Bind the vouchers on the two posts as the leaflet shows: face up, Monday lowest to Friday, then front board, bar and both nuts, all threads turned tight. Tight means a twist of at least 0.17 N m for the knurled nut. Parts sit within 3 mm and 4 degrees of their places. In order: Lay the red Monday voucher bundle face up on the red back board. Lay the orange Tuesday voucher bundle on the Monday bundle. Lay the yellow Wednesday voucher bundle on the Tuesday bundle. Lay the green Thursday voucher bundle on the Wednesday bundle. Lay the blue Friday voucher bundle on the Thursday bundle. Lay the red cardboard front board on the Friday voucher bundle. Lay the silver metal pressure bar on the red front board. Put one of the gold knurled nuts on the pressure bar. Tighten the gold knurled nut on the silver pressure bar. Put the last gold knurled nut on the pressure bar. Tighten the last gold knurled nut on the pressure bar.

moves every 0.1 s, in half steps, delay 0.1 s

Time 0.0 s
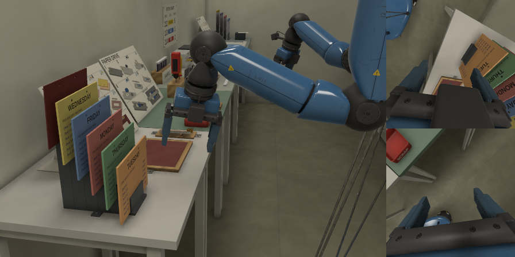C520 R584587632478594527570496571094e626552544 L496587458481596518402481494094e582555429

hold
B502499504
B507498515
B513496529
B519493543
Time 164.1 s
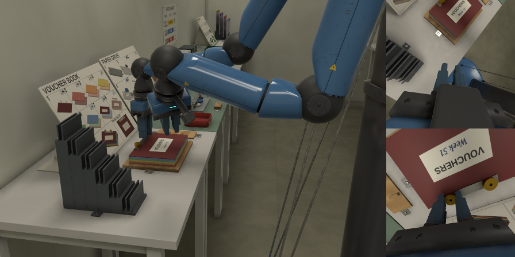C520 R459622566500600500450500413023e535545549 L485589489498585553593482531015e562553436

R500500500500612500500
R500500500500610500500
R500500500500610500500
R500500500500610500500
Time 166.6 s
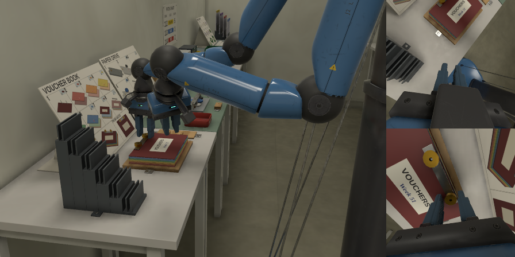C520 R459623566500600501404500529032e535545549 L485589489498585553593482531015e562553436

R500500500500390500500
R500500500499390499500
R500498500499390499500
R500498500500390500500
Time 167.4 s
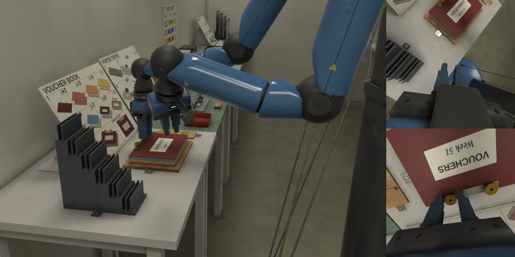C520 R459623566500600500481500402032e535544549 L485589489498585553593482531015e562553436

R500498500500390500500
R500498500500390500500
R501500501500390500500
R501500501500390500500
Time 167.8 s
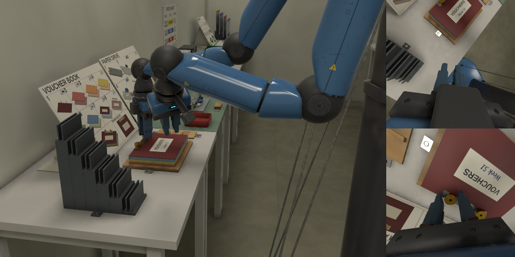C520 R459623566500600500560500420032e535544549 L485589489498585553593482531015e562553436

R500500500500390500500
R500500500500390500500
R500498500500390500500
R501498499500390500500
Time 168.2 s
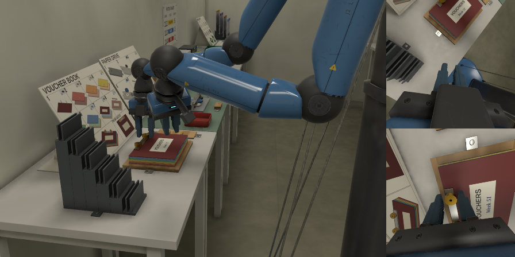C520 R459623566500600500600500491032e534544549 L485589489498585553593482531015e562553436

R501500499500388500500
R500500500500396500484
R500498500500432500500
R500500500500478500500
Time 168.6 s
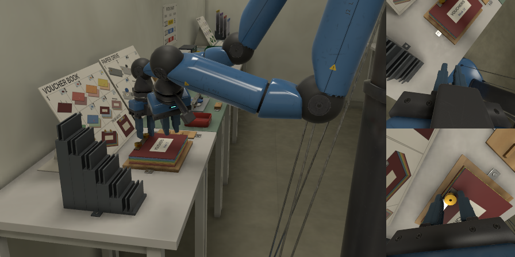C520 R459623566500600500577500564032e534544549 L485589489498585553593482531015e562553436

R500500500501538501500
R500500500501586501500
R500500500500606500500
R500500500500610500500
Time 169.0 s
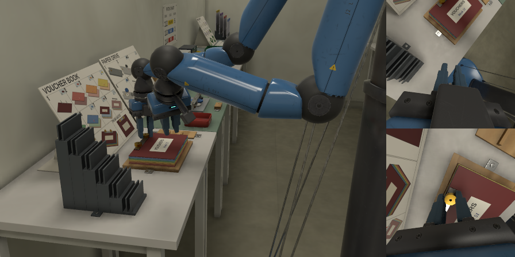C520 R459623566500600501595500531024e535545548 L485589489498585553593482531015e562553436

R500500500500610500500
R500500500500612500490
R500500500500612500500
R500500500500610500500
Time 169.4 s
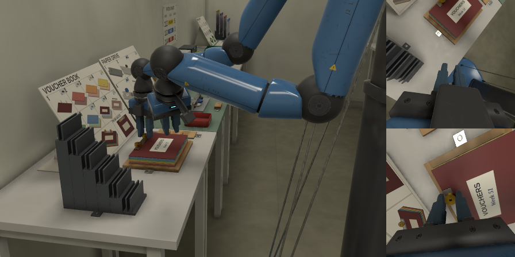C520 R459623566500600500587500450024e534544549 L485589489498585553593482531015e562553436

R500500500500610500500
R500500500501610501500
R500500500501610501500
R500500500500610500500
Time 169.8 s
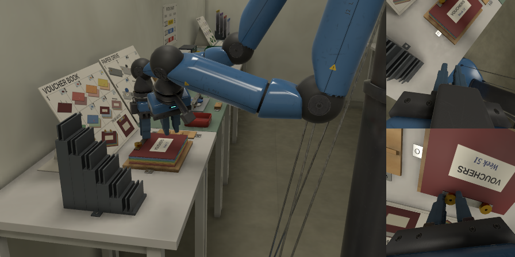C520 R459623566500600500521500402024e534544549 L485589489498585553593482531015e562553436

R500500500500610500500
R500500500500610500500
R500500500500610500500
R501500499500610500500
